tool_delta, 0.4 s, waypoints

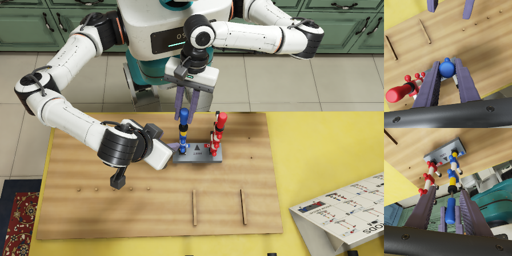R -30 757 320, 31 86 41, -80 0 60, 44. L 14 782 408, -11 93 -36, -96 0 28, 26. Base. Camera 1103, 4 90 43, 100 -5 0

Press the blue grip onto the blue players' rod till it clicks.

R500500500500500500500 L495499512500500500475 B500500500
